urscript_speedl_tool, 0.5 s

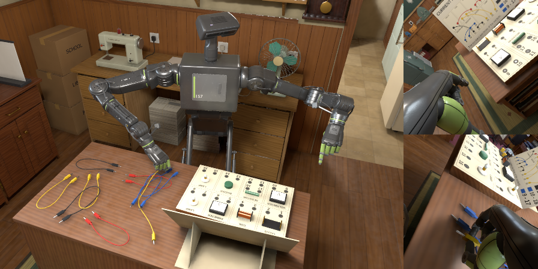R -175 1033 1164, 0 100 0, 83 1 -56, 1, tips 18 34 106, 19 56 108, 6 45 62, -10 42 56, -22 42 51. L 523 858 1076, -1 100 0, 46 0 89, 72, tips 15 12 123, 15 -106 124, 6 -44 74, -10 -40 66, -22 -39 60. Base. Camera 1827, 1 58 82, 100 -1 0

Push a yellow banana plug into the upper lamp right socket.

speedl(in_tool([0.003, -0.004, 0.040, 0.01, -0.01, -0.01]), a=5) # right
rq_move(242) # right
set_thumb([-0.003, -0.029, 0.011]) # right
set_index([-0.005, 0.027, 0.013]) # right
set_middle([0.000, 0.000, 0.000]) # right
set_ring([0.000, 0.000, 0.000]) # right
set_little([0.000, 0.000, 0.000]) # right
speedl(in_tool([0.000, 0.001, 0.000, 0.00, 0.00, 0.00]), a=5) # left
rq_move(64) # left
set_thumb([0.000, 0.000, 0.000]) # left
set_index([0.000, 0.000, 0.000]) # left
set_middle([0.000, 0.000, 0.000]) # left
set_ring([0.000, 0.000, 0.000]) # left
set_little([0.000, 0.000, 0.000]) # left
set_base([0.000, 0.000, 0.000])
